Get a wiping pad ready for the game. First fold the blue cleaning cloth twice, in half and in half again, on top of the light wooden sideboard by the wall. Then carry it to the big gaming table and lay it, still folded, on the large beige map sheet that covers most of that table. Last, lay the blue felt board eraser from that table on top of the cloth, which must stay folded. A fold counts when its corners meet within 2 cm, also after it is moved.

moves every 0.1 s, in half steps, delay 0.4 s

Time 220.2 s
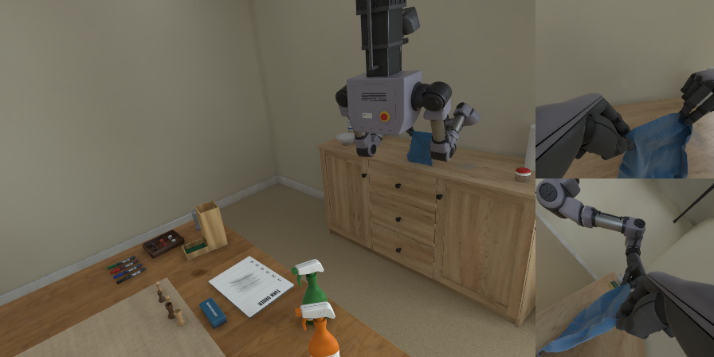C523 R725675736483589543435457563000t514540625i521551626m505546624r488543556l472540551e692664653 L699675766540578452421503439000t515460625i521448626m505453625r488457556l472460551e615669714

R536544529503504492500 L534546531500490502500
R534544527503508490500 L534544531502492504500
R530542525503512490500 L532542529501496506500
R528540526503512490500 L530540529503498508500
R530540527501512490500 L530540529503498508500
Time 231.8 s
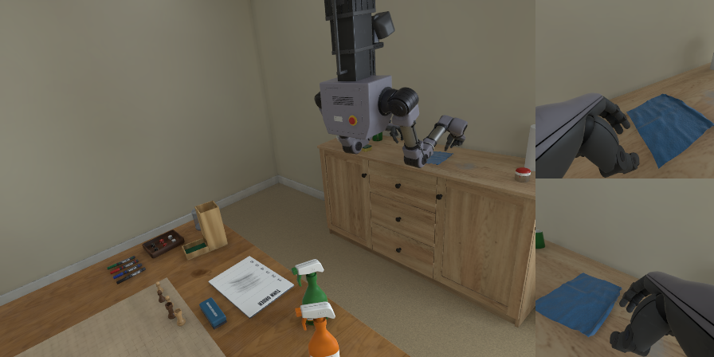C523 R733687719479592533573493568041t515519624i523575625m505574625r489540566l473538560e658665647 L685687780527592471417507445040t515481625i523426626m505426625r489460566l473462560e598665724

R514546569485502489500t500501500i500499500m500499500r500500499 L567546495513498511500i500501500
R514544567487500491500t500503500i500499500m500498500 L567544495513498511500m500501500
R513542563487500491500t500499500m500500501r500500501 L563544493513498511500
R508542549485500489500r500500501l500500501 L549542494513498511500
R503538532485502489500m500501500 L530538496513498513500
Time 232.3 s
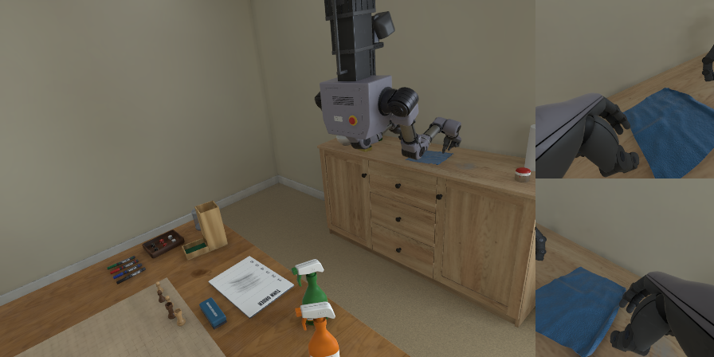C523 R736697734484596523573496568038t515521624i523573625m505573625r489540566l473538560e660657661 L700697779519596479417505445038t515480625i523427625m505427625r489460566l473462560e611658722

R500538520485502489500 L516538497513498513500
R501534514485500489500 L512534497513500511500
R500522506 L508520499509500507500
L502506498
hold
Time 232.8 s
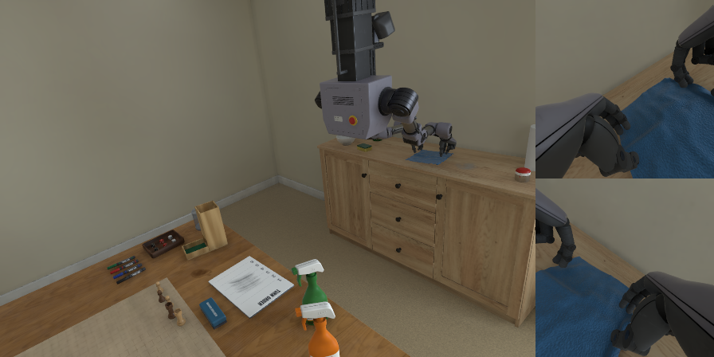C523 R739708747493599509573499568036t515521624i523572625m505572626r489540566l473538560e666645674 L713708778508599491417501444037t515479625i523428625m505427625r489460566l473462560e624646724

R500500500 L498502500
hold
hold
hold
hold
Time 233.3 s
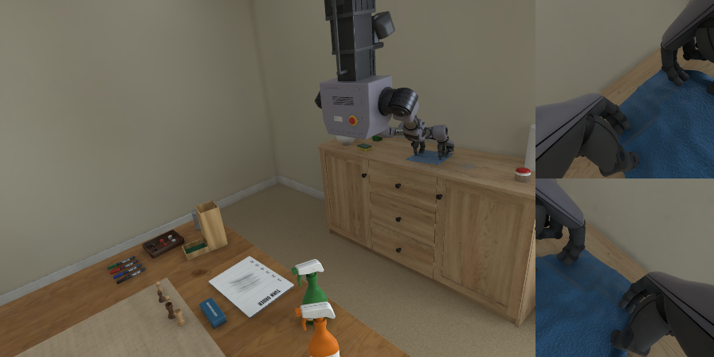C523 R740713749498600503573500569037t515521624i523572625m505573625r489540566l473538560e668640677 L715713778502600497417500444037t515479625i523428625m505428625r489460566l473462560e628642726

R500502500 L500502500
R500504500 L500506500
R500506500 L500508500
R500506500 L500506500
R500506500 L500506500
R500506500498500500500 L500508500
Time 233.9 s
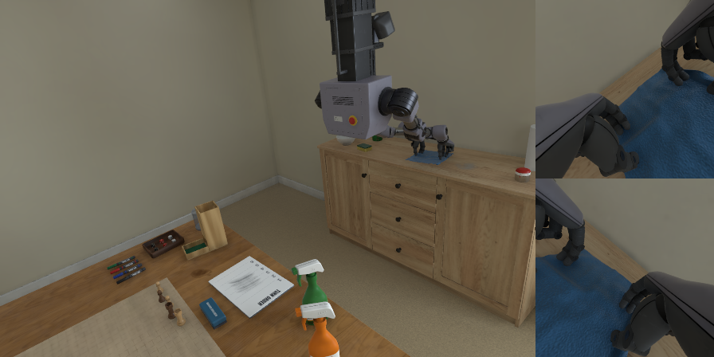C523 R740713749498600503573500568037t515521624i523572625m505573625r489540566l473538560e669640677 L715713778502600497417500444037t515479625i523428625m505428625r489460566l473462560e628642726

R500508500 L498510500t500499500
hold
Ri500501500 L496510498
R496508496 Lt500497500m500498501
Rt500503500i500497500m500498500 L496508498t500495500i500504500m500503501
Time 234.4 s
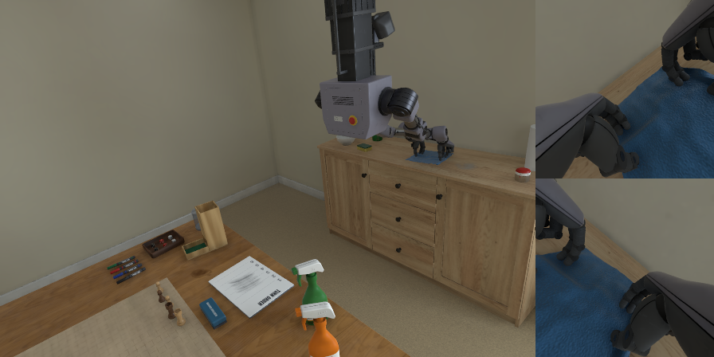C523 R740714749498600502573500568036t515521624i523572625m505572625r489540566l473538560e670638678 L715714778503600497417501444037t515480625i523428625m505429625r489460566l473462560e629641727

Rt500506500i499494500m500494500 Lt500491500i499507500m500506501
Rt500510500i499490500m500491500 Lt500489500i499505500m500505500
Rt500511500i500496500m500496500 L494508496t500494500i499506500m500505500
Rt500506500i500496500m500496500 Lt500494500i500505500m500505500
R496508496t500504500i500497500 Lt501493498i500504499m500503499r500500499
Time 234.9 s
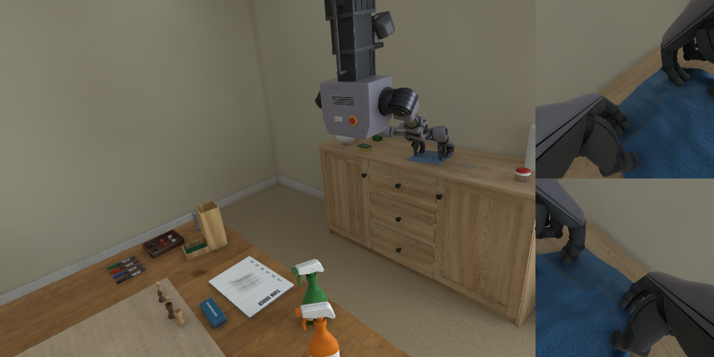C523 R740715749498600502573500568036t515520624i523571625m505571625r489540566l473538560e670637678 L716714779502600497417500444034t515479625i523430626m505430625r489460566l473462560e629640727

Rt500504500m500497501 Lt502481494i499509497m500508497r500500497l500500498
Rt501511497i500495499m500496499r500500498l500500499 Lt503472489i499513495m500513494
R496506496t502523492i499490496m500491496r500500497l500500497 L496506498t502480493i499510497m500510497r500500497l500500497
Rt503525491i499488496m500489495 L498506500t501490497i500505499m500504499r500500497
R498506498t501513495i499493497m500493497r500500497 Lt501493498i500504499m500502500r500500497l500500498
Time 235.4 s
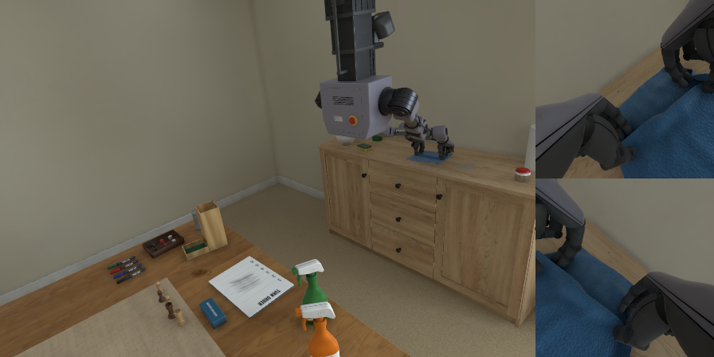C523 R740714749498600502573500568020t515528624i522563625m505563625r489540566l473538560e670637678 L715715778502600497417500444016t515469624i522438625m505438625r489460566l473462560e629641727

Rt501507498i500496499m500497499r500500497l500500498 L496508498t500496499i500503500m500501500r500500497l500500498
R498506498t500503499i500497499m500499500l500500498 L496508498t500499500i500502500m500500501r500500497l500500498
Rt500500501i500498500m500501501r500500497l500500498 Lt500501501i500500501m500499501l500500498
R498508496t500498502i500500501m500502502l500500498 Lt500502501r500499498l500499498
Rt500496502i500501501r500501497l500501498 Lt500502501i500499501m500498501r500498499
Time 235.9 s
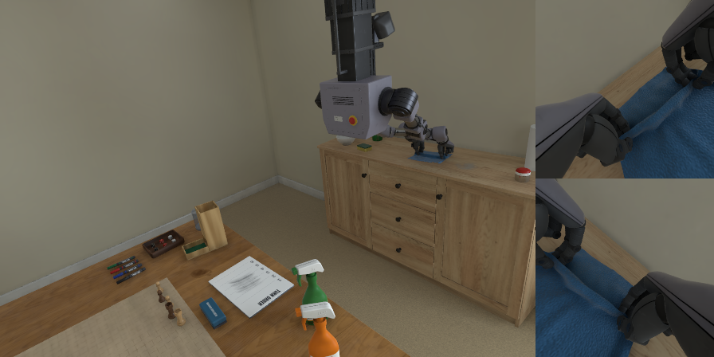C523 R740715749498600502573500568000t516543621i521556623m505555622r489540563l473538557e670637678 L716715779503600497417501444000t516458621i521443624m505444623r489460561l473462556e629640727

R496508496 Lt500503501i500498501r500499501l500499500
Rt500497501i500501501r500501500 Lr500500503l500500501
Rt499496501m500502501r500500502l500500501 Lt499503501m500498501r500501504l500500502
Ri500502501r500500503l500500502 Lt499504501l500501503
Rt499496501r500499503l500500503 Li500497501r500500503
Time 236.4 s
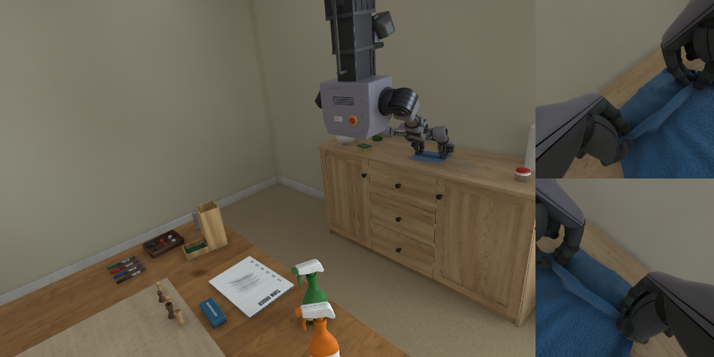C523 R740715750498600502573500568000t516541622i521556624m505556624r488541558l473538554e671637679 L716715779503600497417501444001t516460623i521445624m505444624r488459558l473461553e629640727

Rm500502501r500499503 Lr500500502l500500502
R495506494t500496501i500503501l500500502 L494506496t500504501m500498501
R495498494t500494501i500505501m500504501r500500503l500499502 L492498495t500506501i500495501m500496501r500500502l500500502
R494494496t500493501i501506501m500505501r500500503l500499503 L494494496t500507501i501494501m500494501r500500502
Rt500491501i501509501m500508501r500500503 Lt500509501i501491500m500492501r500500502l500501502
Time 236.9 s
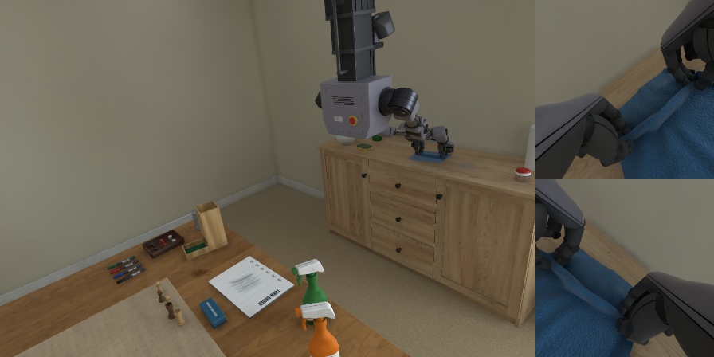C523 R740715750498600502573500568002t515539623i521555624m505556624r489541561l473538556e671637679 L716715779503600497417501444002t515461623i521444624m505444624r489459563l473462557e629640727

Rt500490501i501510501m500510501 Lt500510500i501490500m500490500
Rt500489500i501511500m500511500 Lt500511500i501489500m500489500l500500501
R500500500t500488500i501511500m500512500 Lt500512500i501489500m500489500
Rt500488500i501511500m500511500 Lt500512500i501489500m500489500
Rt500491500i501509500m500509500 Lt500509500i501491500m500491500
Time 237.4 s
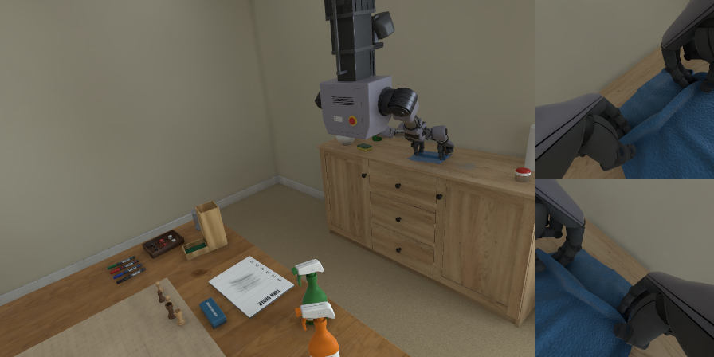C523 R740714749498600502573500568019t515530624i522564626m505564625r489540565l473537559e669639678 L715714778502600497417500444019t515470624i522436625m505436625r489459565l473463559e628642726

hold
hold
hold
hold
hold
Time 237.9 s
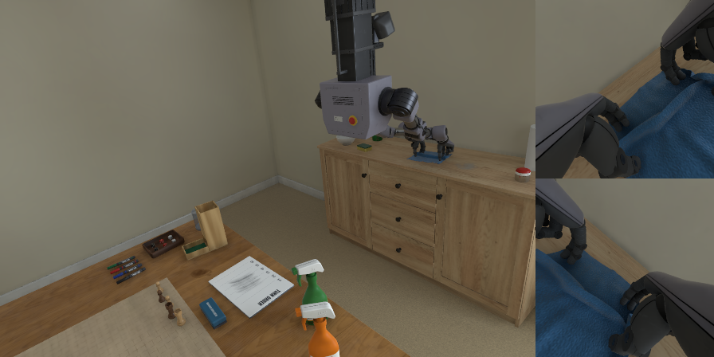C523 R740714749498600502573500568051t515514624i523580626m505580625r489540566l473537559e669639678 L715714778502600497417500444051t515486624i524420625m505420625r489459566l473462560e628642726

hold
hold
hold
L502500500
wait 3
R504500502 L498500500
R508500505
hold
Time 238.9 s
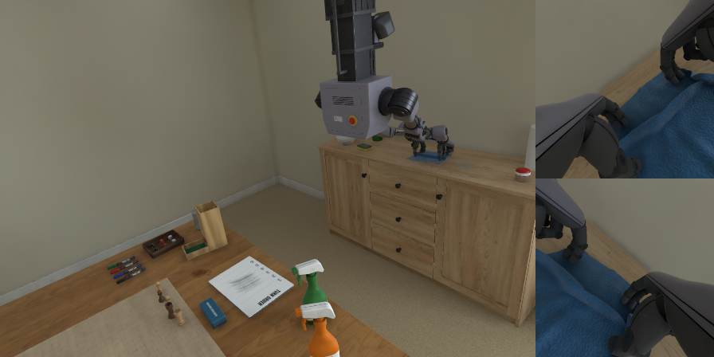C523 R740714749498600502573500568054t515513624i524581626m505581625r489540566l473537559e669639678 L715714778502600497417500444054t515487624i524419625m505418625r489459566l473462560e628641726

R502500502
hold
R500500500
hold
hold
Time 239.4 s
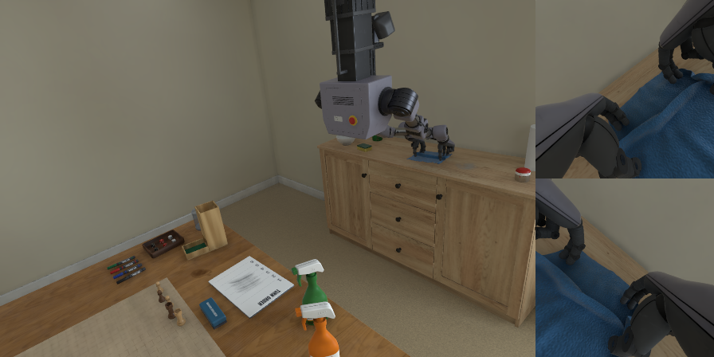C523 R741714750498600502573500568054t515513624i524581626m505581625r489540566l473537559e671636679 L715714778503600497417500444054t515487624i524419625m505418625r489459566l473462560e628642726

R500502500 L500504498
R500504500 L500506500
R500506500 L500508500
R500508500 L498508500
R498508498 L498510498
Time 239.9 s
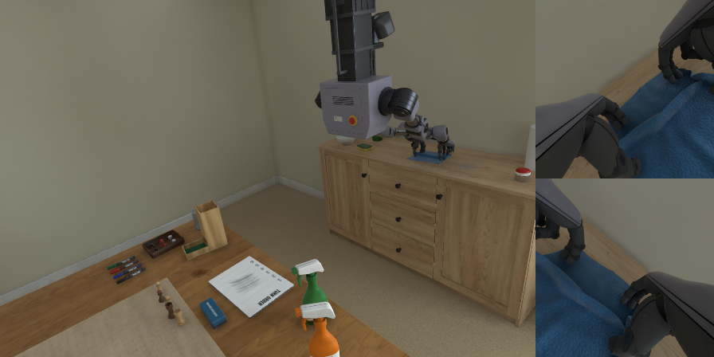C523 R741714750498600502573500568054t515513624i524581626m505581625r489540566l473537559e671636679 L715714778502600497417500444054t515487624i524419625m505418625r489459566l473462560e628642726

Lm500499501
R496508496m500502501
R496510496t500502500i500499500m500501501 L494508498i500501500m500499501
Rt500506500i500496500m500497501 Lt500494500i500504500m500503501
Ri500495500m500496501 Li500505500m500504500
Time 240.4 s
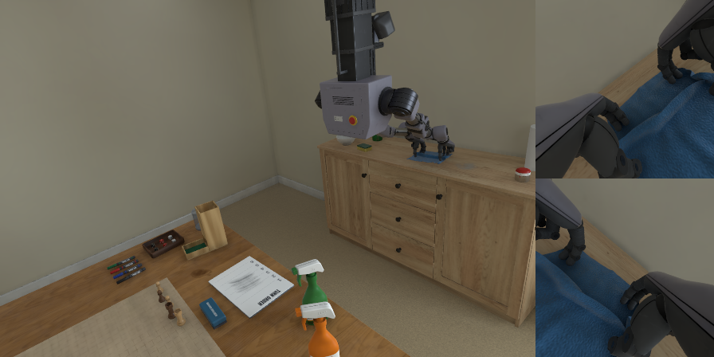C523 R741715750498600502573500568054t515512624i524581626m505580625r489540566l473537559e673633680 L716715778503600497417501444055t515489624i524419625m505420624r489459566l473462560e629641727

R495508494i500495500m500496500 Li500505500
Rt500505500i500495500m500495500 Lt500495500i500505500m500504500
Rt500504500i499495500m500495500 Li500505500m500504500
Rt500504500i499495500 L496510498i500504500
Rt500504500i499494500m500496500 Lt500495500i500504500m500504500
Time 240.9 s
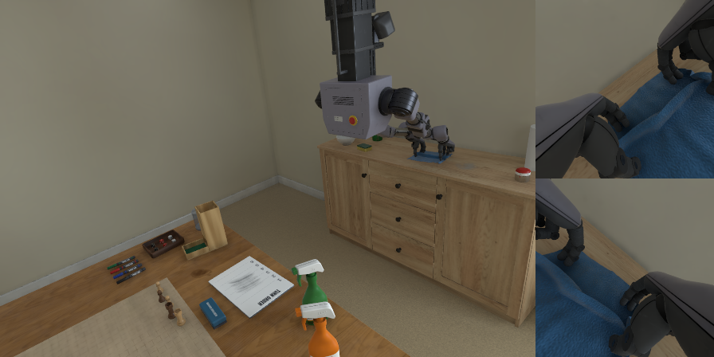C523 R741714750498600502573499569047t515516624i523577626m505577625r489540566l473537559e674632680 L716715778503600497417501444049t515486624i523423625m505422625r489459566l473462560e629641727

Rt500504500i499494500m500496500 Li500504500m500504501
R494510496t500504500i499494500m500496500 Li500504500
Rt500505500i499494500m500496501 L494508498t500495500i500504500m500504500
Ri499494500m500496501 Lt500495500i500504500m500504500
R495510494t500505500i499494500m500495500 Li500504500m500504500
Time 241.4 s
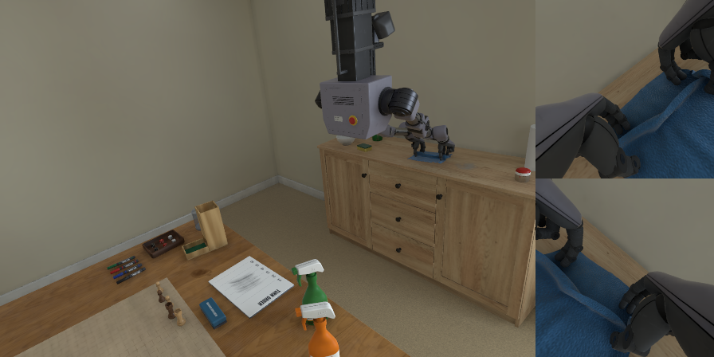C523 R741714750498600502573500568037t515519624i523570626m505571625r489540566l473537559e673633680 L716715778502600497417500444041t515484624i523429625m505427625r489459566l473462560e629640727

Rt500505500i499493500m500495500 L494510496t500495500i500504500m500504500
Rt500505500i499493500m500495500 Li500505500m500504500
Rt500506500i499493499m500495500 Lt500495500i500505500m500504500
Rt500506500i499493499m500495500 Lt501494500i500505500m500504500
R495508494t500506500i499493499m500495500 L494508498i500505500m500504501
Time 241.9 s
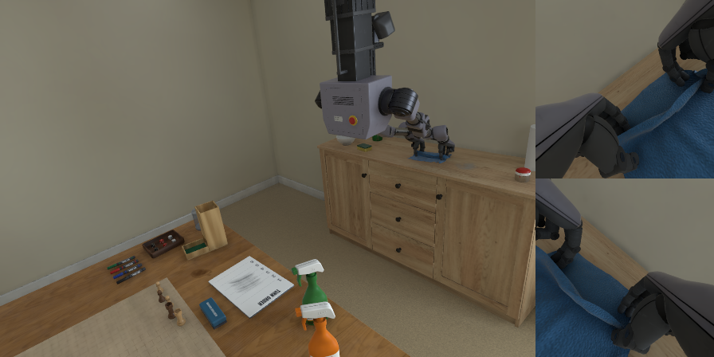C523 R741714750498600502573500568025t515523624i522561626m505564625r489540566l473537559e674632680 L716715778502600497417500444031t515480624i522435625m505433625r489459566l473462560e629641727

Rt500507500m500495500 Lt501494500i500505500m500504501
Rt500507499i500495499m500495500 Lt500494500i500505500m500504500
Rt500507499m500495500 Lt500494500i499505500m500505500
Rm500495500 Lt500494500i499506500m500505500
Rt500502500m500494500 L496510498t500493500i499506500
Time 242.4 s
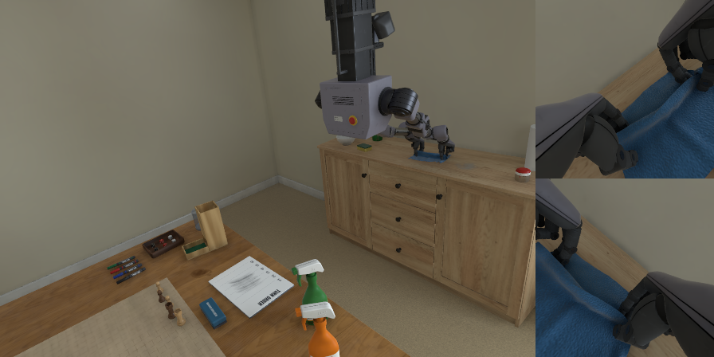C523 R741714750498600502573500568010t515529625i521551625m505557625r489540566l473537559e674632680 L715715778502600497417500444020t515476624i521442625m505439625r489459566l473462560e629641727

Rm500495500 Lt500493500i499507499m500505500
R494510496t501511497i500496499m500496498r500500499l500500499 Lt500493499m500505500
Rt502524491i499490496m500492494r500500497l500500498 Lt501497499m500505500
Rt504535484i499484492m500487490l500500497 L494508498m500505500
Rr500500497 L494508498t502489497i500503499m500503498l500500499
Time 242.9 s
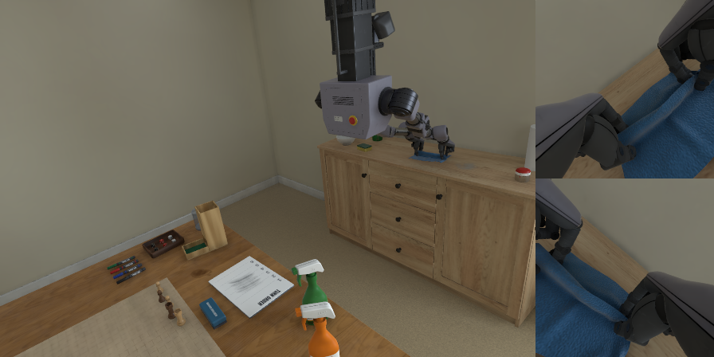C523 R741714750498600502573500568001t515533625i521548625m505549626r489540566l473537559e673633680 L716714778503600497417500444006t514469625i521449626m505446625r489459566l473462560e629641727

Rm500488492r500500497l500500498 Lt503477492i499509496m500507495r500500497l500500497
Rl500500498 Lt504466485i499514493m500511491
Rr500500497l500500498 L496510498i499516493r500500497
Rr500501497l500500498 Lm500511493r500500497l500500498
Rl500501498 Lt504467485l500500498
